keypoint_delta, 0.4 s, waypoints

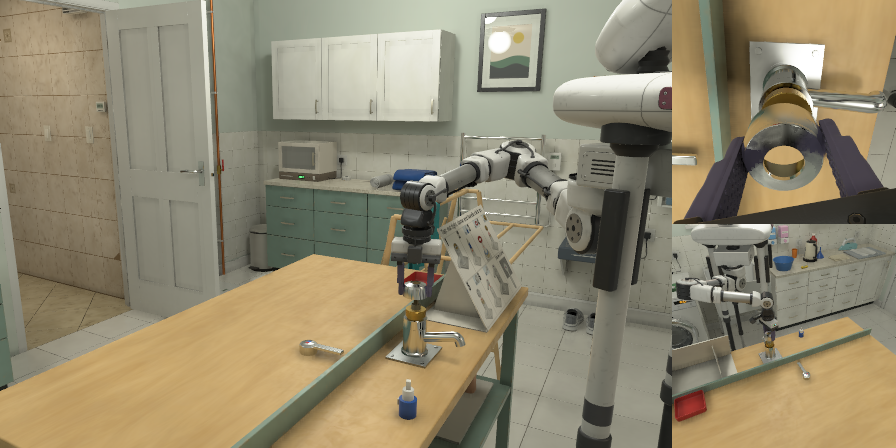R 186 424 1215, 0 100 -1, 97 0 -24, 55. Base. Camera 1407, 0 21 98, 100 0 0

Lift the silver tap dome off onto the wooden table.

R430490460510500497490500503 B500500500
